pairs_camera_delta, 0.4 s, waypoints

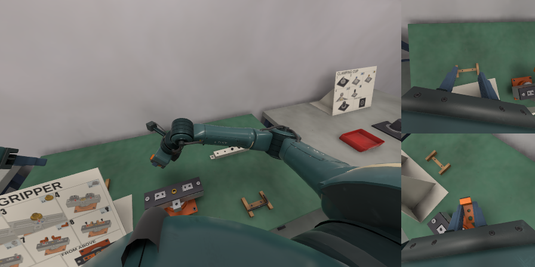R -164 102 508, -54 51 67, 26 -66 71, 21. L -488 82 383, 1 30 95, 100 0 -1, 48. Base. Head -17 43. Camera 1425, 0 -73 -68

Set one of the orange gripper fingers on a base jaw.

R: position x=+75 y=+41 z=-46 rotation rx=-0.1 ry=-15.9 rz=-14.5 grip=-21 | L: position x=+0 y=+0 z=+0 | base forward=+0 left=+0 turn_left=+0.0
